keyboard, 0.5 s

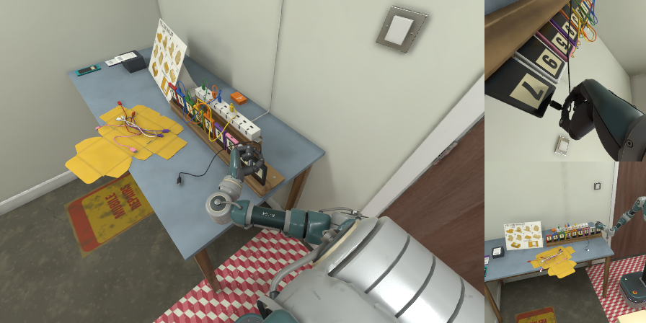R 60 516 465, 87 -11 49, -50 -10 86, 0, tips 16 38 107, 19 51 108, 6 45 63, -10 43 56, -22 42 50. Base. Head -39 50. Camera 1509, 0 77 64, 100 0 0

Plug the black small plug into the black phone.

> r1 thumb 2 10 -7 index 2 -8 -8
